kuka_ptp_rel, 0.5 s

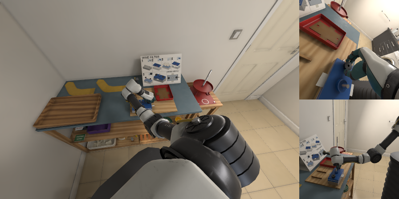R joints 31 7 63 -27 -113 116, 451 -389 895, 0 0 -100, -61 -79 0, 24, tips 14 27 124, 23 66 125, 6 66 125, -10 43 56, -22 42 51. Torso joints 440. Base. Head -41 50. Camera 51 -54 1539, 49 -42 -77, -65 -76 0

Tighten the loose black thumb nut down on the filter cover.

PTP_REL {A1 -13.03, A2 0.37, A3 19.24, A4 -3.28, A5 16.09, A6 -33.60}
GRIP(37.5)
SET_thumb({thumb_x -2.9, thumb_y -26.5, thumb_z 5.9})
SET_index({index_x 1.4, index_y 15.0, index_z 2.3})
SET_middle({middle_x 0.4, middle_y 16.6, middle_z 3.5})
SET_ring({ring_x 0.1, ring_y -1.8, ring_z 3.2})
SET_little({little_x -0.6, little_y -0.9, little_z 1.8})
